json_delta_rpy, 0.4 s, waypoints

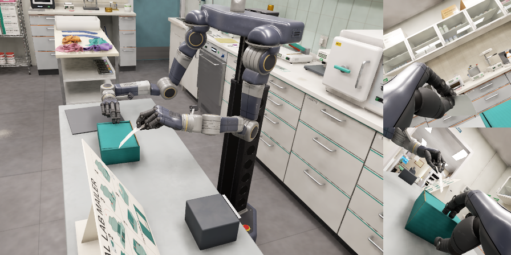R 533 -118 911, 24 70 -67, 19 64 74, 44, tips 15 17 125, 23 76 126, 5 77 125, -10 40 66, -21 39 59. L 553 159 1031, 70 -47 -54, -53 15 -83, 0, tips 15 -40 124, 24 -48 125, 6 -55 124, -10 -43 56, -22 -42 51. Base. Camera 982 1011 1519, -54 -71 -46, -82 57 7

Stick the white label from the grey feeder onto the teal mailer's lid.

{"right": {"position": {"x": -0.3, "y": -0.3, "z": -15.3}, "rotation": {"roll": -1.9, "pitch": 1.8, "yaw": -0.7}, "grip": 0.31, "thumb": {"thumb_x": 0.1, "thumb_y": 0.0, "thumb_z": 0.0}, "index": {"index_x": -0.8, "index_y": -5.3, "index_z": -0.5}, "middle": {"middle_x": 0.2, "middle_y": -27.9, "middle_z": -10.0}, "ring": {"ring_x": -0.1, "ring_y": -0.1, "ring_z": 0.7}, "little": {"little_x": 0.2, "little_y": 0.0, "little_z": -0.1}}, "left": {"position": {"x": 8.4, "y": -94.5, "z": -0.7}, "rotation": {"roll": -1.0, "pitch": -3.3, "yaw": 1.7}, "thumb": {"thumb_x": 3.7, "thumb_y": -16.0, "thumb_z": -6.0}, "index": {"index_x": -2.8, "index_y": 6.2, "index_z": -2.1}, "middle": {"middle_x": -0.8, "middle_y": 4.1, "middle_z": -1.6}, "ring": {"ring_x": -0.1, "ring_y": -0.2, "ring_z": -0.1}, "little": {"little_x": 0.8, "little_y": 0.8, "little_z": 1.4}}, "base": {"forward": 0.0, "left": -0.3, "turn_left": 0.0}}
